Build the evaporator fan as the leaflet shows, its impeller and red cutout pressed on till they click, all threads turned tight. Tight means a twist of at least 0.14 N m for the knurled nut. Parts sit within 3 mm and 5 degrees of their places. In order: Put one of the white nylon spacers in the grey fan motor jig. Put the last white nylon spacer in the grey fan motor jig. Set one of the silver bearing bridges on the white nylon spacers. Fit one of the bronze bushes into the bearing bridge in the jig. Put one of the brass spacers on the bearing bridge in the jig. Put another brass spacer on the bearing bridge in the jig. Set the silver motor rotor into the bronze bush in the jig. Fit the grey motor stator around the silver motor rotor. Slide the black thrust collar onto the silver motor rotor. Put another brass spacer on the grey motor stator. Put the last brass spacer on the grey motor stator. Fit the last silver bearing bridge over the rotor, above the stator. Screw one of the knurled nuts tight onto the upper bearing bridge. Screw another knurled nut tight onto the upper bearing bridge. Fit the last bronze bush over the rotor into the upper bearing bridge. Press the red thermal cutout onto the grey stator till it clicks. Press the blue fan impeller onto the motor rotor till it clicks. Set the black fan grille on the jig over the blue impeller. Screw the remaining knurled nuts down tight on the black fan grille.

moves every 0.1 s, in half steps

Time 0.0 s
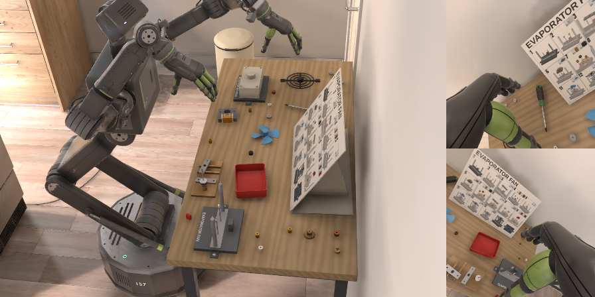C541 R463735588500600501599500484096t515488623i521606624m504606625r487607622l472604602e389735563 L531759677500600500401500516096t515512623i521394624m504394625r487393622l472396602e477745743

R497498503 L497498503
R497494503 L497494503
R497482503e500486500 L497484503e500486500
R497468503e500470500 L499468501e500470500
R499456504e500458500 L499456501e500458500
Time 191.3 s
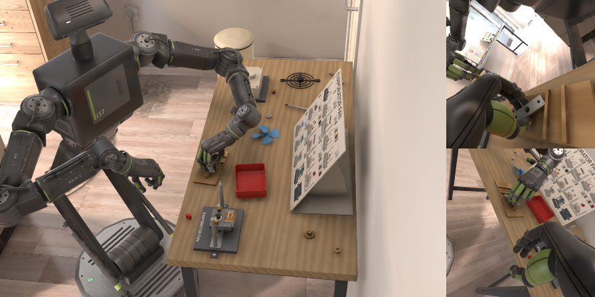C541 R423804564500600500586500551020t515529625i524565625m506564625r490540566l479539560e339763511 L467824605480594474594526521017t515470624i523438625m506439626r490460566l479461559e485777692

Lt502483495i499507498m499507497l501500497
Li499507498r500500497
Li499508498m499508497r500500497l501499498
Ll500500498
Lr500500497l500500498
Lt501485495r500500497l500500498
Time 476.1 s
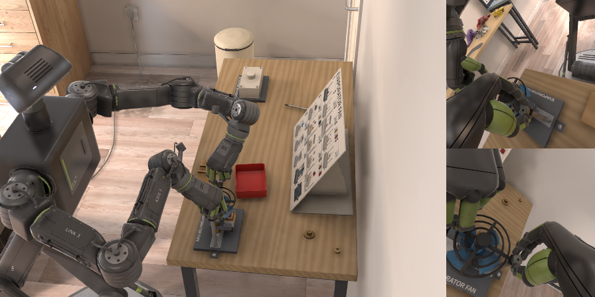C541 R472794524501600499599499485011t514534624i523559625m506559625r490541557l478541551e424756454 L478794557499600499569501572010t516465624i524439625m506441624r490458557l478459552e450763627

Lt497488496
Lt497492497i499507498m501503499r500499499
Rt502510497i499496498m500497498 Lt499495499i499504499m500502500
R499498499t500502500i500499500m500499500r500499500 Lt500499500i500501500m500501500
R499498499500482503500t500498500i500502500m500502500e492492488 L497498500500482500500t501501500i500498500m499499500r500501501e496496516
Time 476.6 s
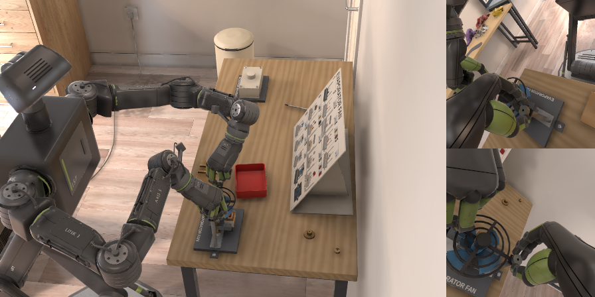C541 R472794524501600500599499487013t514532624i524560626m506560625r490542556l478542551e424756454 L478794557499600500568501573012t515467624i524438625m506441625r490457556l478458551e450763627

R499496499500438503500t500496500i500504500m500504500 L497498500500438500500t501503500i500496500m500496500
R499496499500402500500t500496500i500505500m500505500 L496498499500404500500t500503500i500496500
R499496499501394499500e460496446 L493498499500396500500
R499498499503400500500i500503500r500499502l500499501 L496496499500402500500t500502500i500499500m500498500r500500502l500501501
R499498499503406500500i500501500m500501500r500499504l501497503 L497498500500406500500m500498500l501502502e472486551
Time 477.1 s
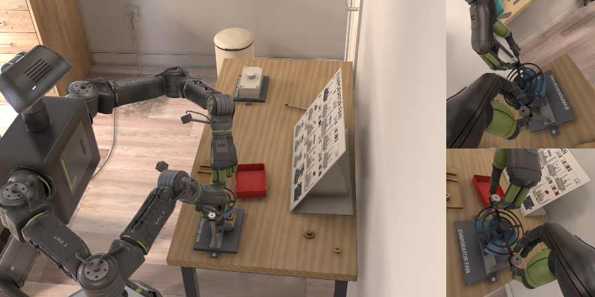C541 R472794524500600499576501565022t514528624i524566625m506565625r490541557l478541552e416755443 L478794557499600500491500600020t515470624i524434625m506436625r490459558l478459552e442763643

R497498500503410500500t501499500l500499504 L499498499497408500500t500502500l500501502
R499498501501408499500t501506500i500495500m501496500r500499508l501499507 L499498499497408500500t500495500i500505500m501504500r500501508l501502508e489508512
R499498501500406500500 L499496499500408500500t500496500e501536487
R499498499500402500500i500494500m500496500 L499496499500402500500t500496500i500505500m500505500
R499500499500396500500t500501500i500497500m500498500 L497498500500394500500t500499500i500501500m499500500
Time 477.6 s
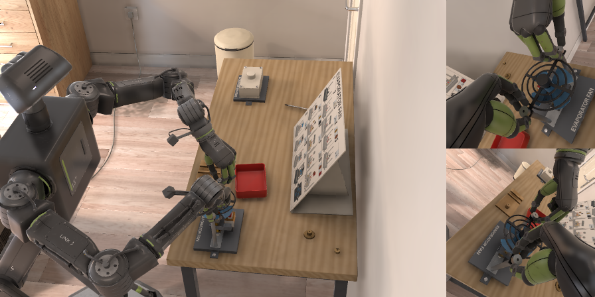C541 R473794524500600500499500600014t516532625i524561626m506562625r490540566l479539559e420758449 L478794558499600500418500557015t514469625i524439626m506440625r490460566l479461560e440766645

R499500499501392499500t500506498i499497499m500498499 L496498499500392500500t501494498i499502499m500501499l500499499
R499498499501460499500t500513496i499495498m500495498r500500497l500500498 L497498497500460500500t502487496i499505498m500504498r500500497l500500497
R497498500499552499500t501518494i499492497m500494497e476494459 L500498497503552500500t503483494i499507497m500507497l501500497
R496496499499598499500t500515495r500500497l501500497 L500496500503598500500r500500497l501500497
R494496500501602499500r500500497 L500496500500604500500t501483495r500500497l501499497e479462546
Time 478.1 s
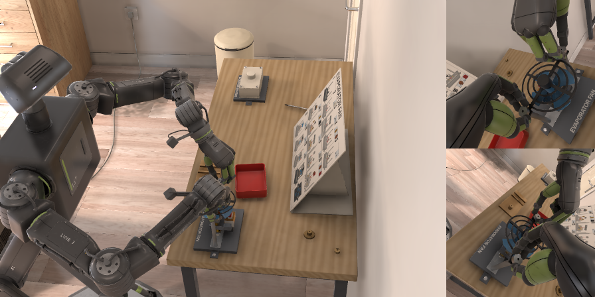C541 R473794524500600499513501599011t514534624i524561625m507561625r490540563l479539557e420758449 L478794557499600501427499568012t516467624i524441624m506440625r490460563l479461556e441766644

R497496500501598499500t502515495i498491497m499493497r500500497l501501498 L500498500497600500500t500484495e490448532
R499496501501594499500t503516494m499492497r500500497l500500498 L500496500497592500500r500500497l500500498
R500496500501592499500r500500497l500500498e491492489 L500496500499590499500r500500497l500500498
R500496500501592499500l500500498 L500498500500592500500
R500496500501592499500m500494497r500501498l500501498 L499498499500592500500i498506498m500507497r500499497l500499498
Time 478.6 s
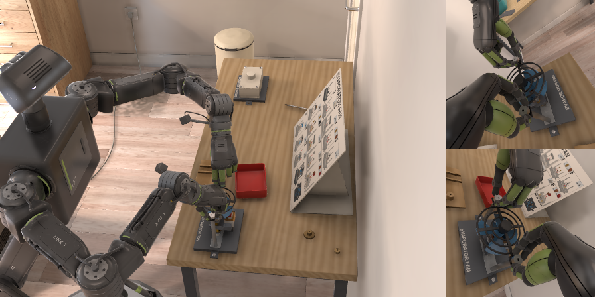C541 R472794524500600499579500561011t515534624i524560625m506559624r491540559l479540554e415755442 L478794558500600500496500600012t516467624i524440624m506440625r490460559l479460553e442760645

R499496499500598500500 L499498499500596500500
R499496499500608500500 L500498500501608501500
R500496500501596499500t501510497i499495498m500496498 L500498500501598501500t499491497i500504499m500504498
R499496499501556499500t500502500i500499500m500499500 L499498499500556503500t500499500i500502500m500501500r500500501
R499496499500502500500t500499500i500502500m500502500 L497498500501502501500t500502500i500499500m500498500l500500501
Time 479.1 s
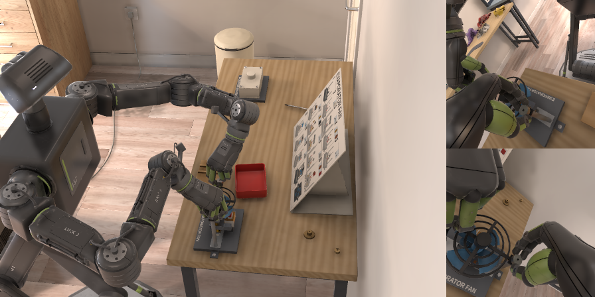C541 R472794524501600500599499486012t515533624i524561625m506560624r491541558l479540553e424754454 L478794557499600499568501573013t516467624i524438625m506440625r491459557l479459552e450761628

R499496499499442501500t500497500i500504500m500504500e474496460 L494498500503444500500t500504500i500497499m500496500e481502548
R499498499499406501500t500497499i500504500m500504500 L494498500500406500500
R499498499500398500500e461490448 L494498500500400500500
R499498499503404500500i500502500r500500502l500500502 L496498499500406500500t499502500m500498500r500500502l501501502
R499496499503408500500t500499501m500502501r500498503l500499504 L496498499499408501500i500499501r500500504l501502503e474486546
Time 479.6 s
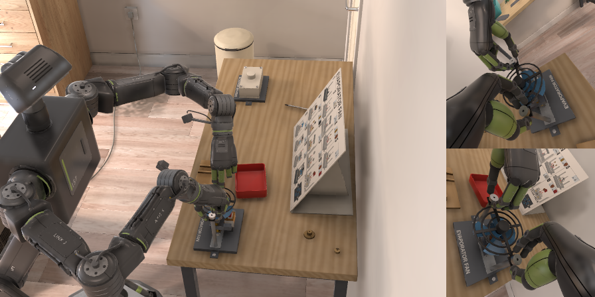C541 R473794524500600499583501555021t515529624i524565625m506564624r491541558l479540553e416752443 L478794557500600500503500600020t516471624i524435624m506435625r491459558l479460553e443761644

R499498499503410500500t500499501r500499506 L499498499499410501500t499502500r500501503l501502503
R497500500501410499500t500504501i500495500m500496501r499500506l500499505 L499496499500410500500t499496500i500503501m500504500r499501506l500500505e488498519
R497500500501406499500t500505500r499501505 L499496499499408499500e498534493
R499498499500402500500t500506500i500495500m500495500e535536551 L497496500499402499500i500504500e507554471
R497498500500396500500t500502499i499499499m500499499 L497498500500394500500t500501500i500505500m500504500l500500501
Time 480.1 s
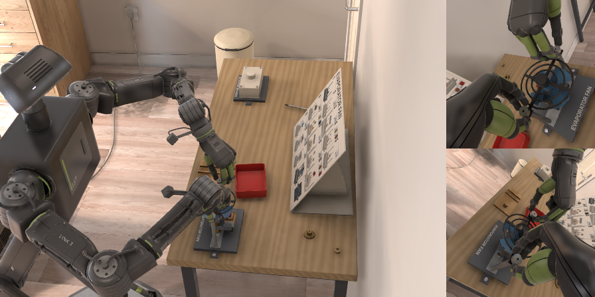C541 R473794524500600500503500600014t515532625i524562626m506561626r490540566l478539559e419758448 L478794558500600500420500560016t514469624i524438625m506438625r490460566l479461559e440765646

R499500499500390500500t501507498i499496499m500497498r500501499l501500499 L499498499500388500500t501499500i499501500m500499500
R499498499501444499500t501513495i499494498m500494497r500500497l501500497 L499498499500444500500t502492498i499502499m500502499r500499499l500500499
R497496500499536499500t501513495i499494498 L499498499501536499500t502486496i499505498m500504498r500500497l501500497
R494496500499592499500t500511496m500496498r500500497l501500497 L499498501503590500500t502483495i499506498m499506498
R494496500501600499500t500510497r500500497e456494435 L499498501500600500500r500500497l501499497e478466548
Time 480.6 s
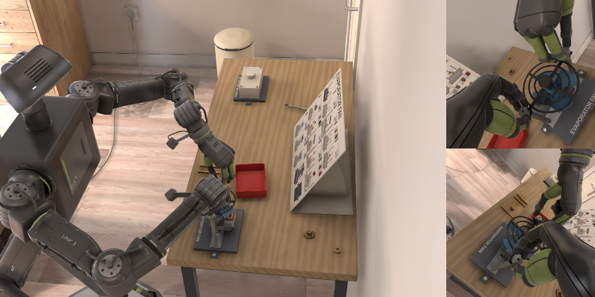C541 R472794524500600499509501600011t514534623i524560625m506560625r490540562l479539556e421760451 L478794557500600500423499564011t516467624i523441625m506440624r490460563l479461557e441766644

R497496500501596499500t502512497m500494498l501500498 L500498500500598500500t500485495i499506498m500506498r500500497e489454533
R500496500501592499500t503514496i499495499r500500497l500500498 L501496501500594500500i499507498m500507497l500500498
R500496500501590499500t503515495i499494498m500493497l500500498e487490482 L500498500499592501500r500500497l500500498
R500496500500590500500r500501497l500500498 L501498499499592501500t499486495l500500498
R500496500500594500500l500501498 L501498499499594501500
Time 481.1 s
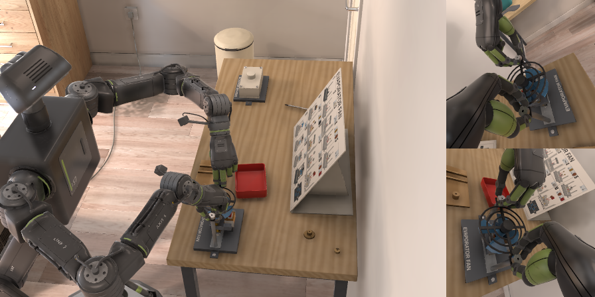C541 R472794524500600499581501559010t514535624i524560625m506560625r490540559l479539553e415756443 L478794558499600500499500600011t516466624i524441625m506441624r490460559l479460553e441761645

R500496500501598499500 L500498500500596500500r500499498l500499498
R500496500501604499500r500501498 L500498500500604500500
R500498500501606499500t502511496i499495498m500495498r500501499 L501498499499606501500t499490497i499506498m500505498
R500498500500572500500t501504499i500498500m500498500 L501498499499572501500t500497499i500502499m500502499r500500501l500501501
R499498499500520500500t500499500i500501500m500501500r500499501 L500498500500520500500t500501500i500499500m500499500r500501501
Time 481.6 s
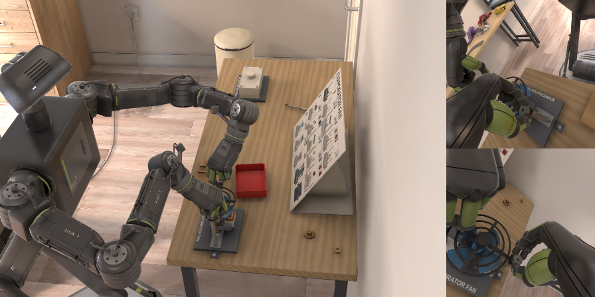C541 R472794524500600500599500486012t514533624i525560625m506560625r490541557l479540552e423756454 L478794557499600500568501573012t517466624i524439625m506440624r490459558l478460552e450762628

R500496497499456501500t500498500i500504500m500504500 L497498500501458499500t500503500i500497500m500497500e486496539
R500498497499408501500t500497500i500505500m500505500 L496498499500410500500t499504500i499497500m500496500
R499496499500394500500e458492442 L496496499499396499500m500497500
R499498499500400500500i500501500 L496496499499402499500
R499498499500406500500t500499500i500501500r500500502l500499502 L497498500499406501500t499501500i500498500m500499500r500500503l501500502
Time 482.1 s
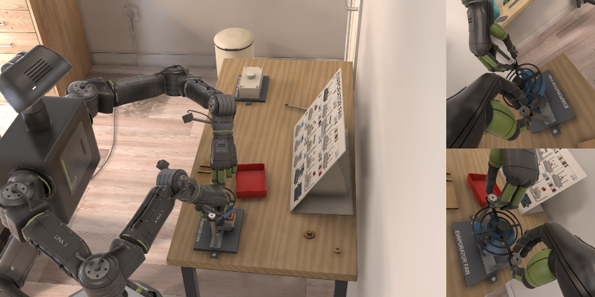C541 R473794524500600499579501561020t514530624i524565625m506565625r490540558l479540552e416755443 L478794557500600500496500600019t516470624i523436625m506436624r490460559l478460553e443761643

R499500499503408500500t500498500m500501500r500500504l500499503 L497498500499408501500t499502501m500498501r500500504l501501504
R499498499503410500500t501504500i499497500m500496500r500500508l500499507 L499496499499408501500t499497501i500504500m501503501r500499507l501501506
R497498500500408500500 L499496499499408499500e497530494
R497498500500404500500m500495500 L499498499499404499500t499495500i500505500m500505500e506560470
R497498500500396500500t500503500i500501500m500495500 L499498499500396500500t500498499i500501500m500501500r500500501
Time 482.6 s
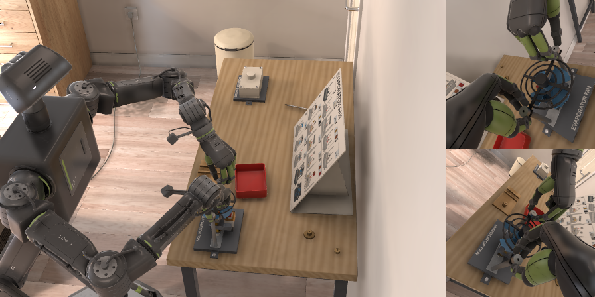C541 R473794524500600499515501599015t515532624i524563625m506562625r490540566l478539559e419758448 L478794558500600500428500569015t515469625i524439625m506439625r490459566l479461559e440766646

R499498499500388500500t500504499i500499500m500498499 L499498499500388500500t501493498i500502499m500502499r500500499
R497498500501436499500t501510497i499496499m500496498r500500497l501501498 L499498499500436500500t502487496i499505498m500504498r500500497l500500498
R496498499501526499500t501513496i499494499m500495497 L499496499500526500500t503482494i499507497m499506497l501500497
R494498497499588499500t500515495l501501497e457496431 L497496500503588500500i499506498r500500497
R496496499500604500500t500510497i499497499m500497499r500500497 L499496499501604499500t503482494m500504498r500500497l501499497e478478545
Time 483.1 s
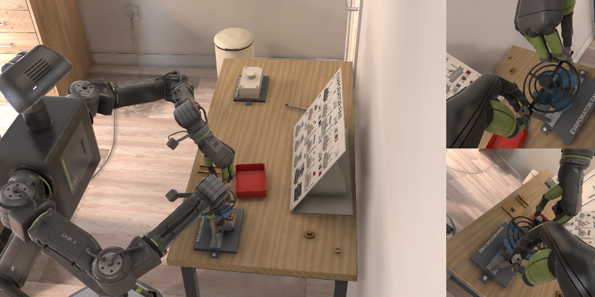C541 R473794523500600499507501600011t514535624i524562625m507561625r491540563l479540557e421758450 L478794558500600501423499564010t515466624i524440625m505442624r490460563l479461557e441767644

R497498500501600499500t502510497i499496499m499495498l500500498 L501496499500602500500t501484495i498507498r500500497e489462533
R499498501501596499500t503512496i499495498m499494497r500500497l500500498 L501496499499594501500m500505498r500500497l500500498
R500496500501592499500t504514495i499494498m499493497r500500497l500500498e485490481 L500496500499590501500r500500497l500500498e509490490
R500496500501590499500l500500498 L499496499499590501500i499508497l500500498
R500496500501594499500t503515495i499493498m500493498r500501497l500501498 L499496499500592500500t500485495r500499497l500499498
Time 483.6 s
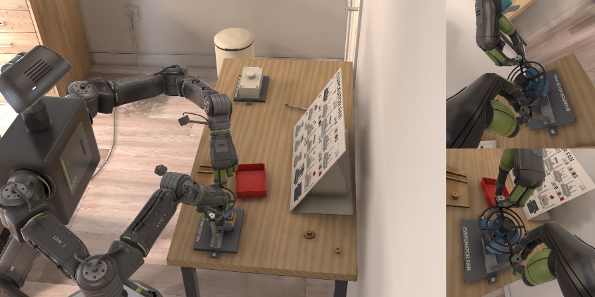C541 R472794523500600500581500559011t515534624i523561625m506559624r491540559l479540553e415755442 L478794558499600500499500600010t515466624i524440625m505442624r490460558l479460553e441762645

R500496500500596500500t502515495l500501498 L499498499499596499500
R500498500500604500500 L499498499500606500500
R500498500499606499500t501516495r499501499l500501498 L500498500500606500500t499485495r499499499l500499499
R499498499500570497500 L500498500500568500500
L499498499501526501500
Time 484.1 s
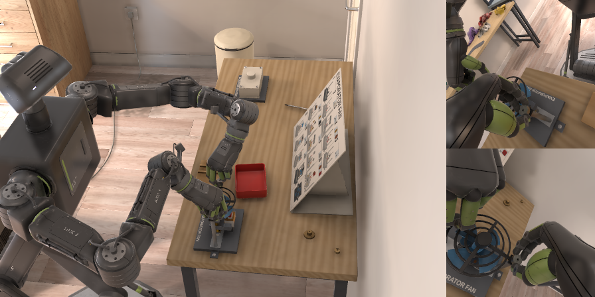C541 R472794524501600500599499487011t514534624i523560625m506559625r490541557l478542551e423754453 L478794557500600499567501574010t516465624i524439625m505442624r490458556l478459551e449763628

Rr500501499 L497498500i498509497r500499499l500499499
hold
R500498497499500501500 Lt498489496i498508498m501504498
Lr500499500
Rt501508498i499497499m500497499 Lt499494498i499504499m500502499
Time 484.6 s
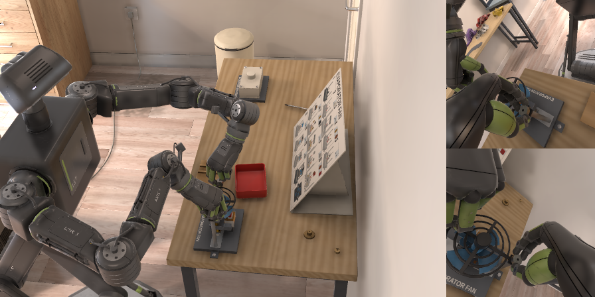C541 R472794524501600500599499485011t514534624i523561625m506559625r490542556l478542550e424754454 L478794557499600499569501572011t514466624i524439625m506441624r490457556l478458550e450762627

R500498500499502501500t500501500i500499500m500499500 L497498500500502500500t501500500i500500499m499501500r500501500
R500498500500476503500t500498500i500502500m500502500 L497498500500476500500t501502500i500498500m499499500r500501500
R499498499500426503500t500496500i500504500m500504500 L497498500501428499500t501504500i500496500m500496500e476502562
R499498499500398500500i500505500m500505500e455498437 L496498499500398500500t500503500
R497496497501400499500i500502500 L493496499500400500500i500498500
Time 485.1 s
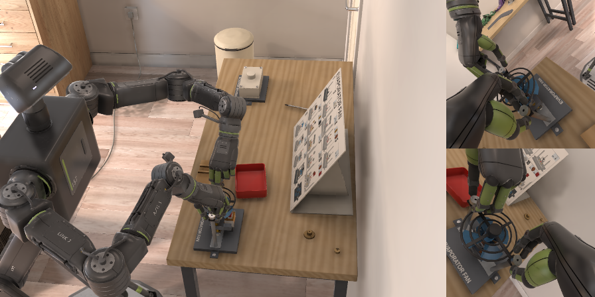C541 R473794524500600499593500537020t514529624i523565625m506563625r490542556l478542550e418753446 L478794557499600500523500597019t515470624i524435625m506437624r490458556l478458550e445763637

R499498499501406499500e475496469 L494498500499406499500t500502500m500498500r500501502l501502502
R499500499500408500500t500499500m500502500r500498503l500499501 L497498500499408499500t500502500l501503503
R499498499500410500500i500501500r500498506l501498505 L499498499499410501500m500498501r500501506l500502505
R497496500503410500500t501506500i500497501m501495500r500498510l501497509 L499496499499410501500t500496500i500504500m501503501r500501509l500501508e491510510
R497500500500406500500t501506500m501495500e526534537 L499498499500406500500e501534487
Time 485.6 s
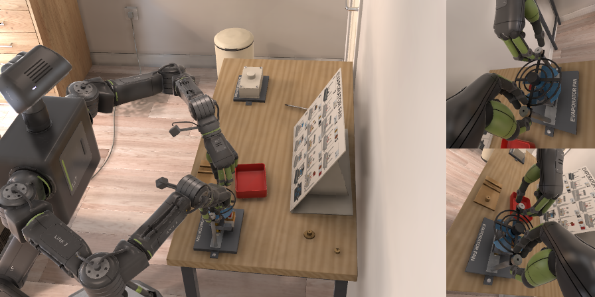C541 R473794524500600500534500594017t515531624i524564626m506563625r490540564l479539557e416755443 L478794558499600500442500582018t515470624i524436625m506437625r490460564l478461558e439763648

R499500499500402500500i500496500m500495500r500500504 L499498499500402500500i500504500m500505500
R497500500500394500500i500498499m500499499 L499498499500394500500t500501500i500504500m500505500
R499498499501396499500t500508497i500496498m500497498r500501499l500500499 L497498497499396499500t501498500i500501500m500501500
R496498499501470499500t501514495i499493498m500494497r500500497l500500497 L497498497500470497500t501491498i499503499m500503498r500500498l501500498
R496498499499560499500t501517494i499492498m499493497l501500497 L497498500503560500500t502483495i499505498m500505497r500500497
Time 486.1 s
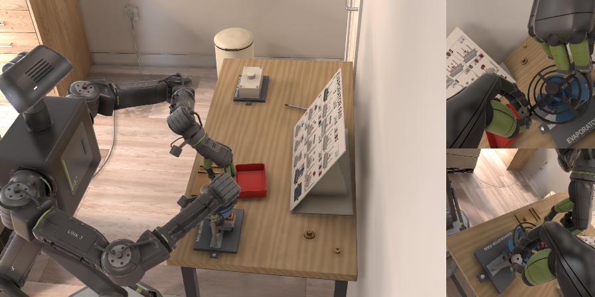C541 R473794524500600500477500597011t515534624i524561625m506560624r490540564l479539558e425759457 L478794557500600499407500537013t516469624i523441625m506441625r490460565l479461559e444767639

R494496500499600499500t500513495i499494498m499495498r500500497 L497496503503600500500t501482494i499506498m499506497l501500497e471482555
R496496502500602500500t501511497i499495499r500500497l501501497 L499496501500604500500t500483494i499506498m499507497r500500497l501500497e481456545
R499496501501598499500t502512496i499495498m500494498r500500497 L501496501499598501500i499507498m499509497r500500497e493452526
R500496500501594499500t503514495i499494498r500500497l500500498e479490473 L501496501499594501500r500500497l500500498
R500496500501592499500t503516495m500493498r500500497l500500498 L503496500499592499500r500500497l500500498
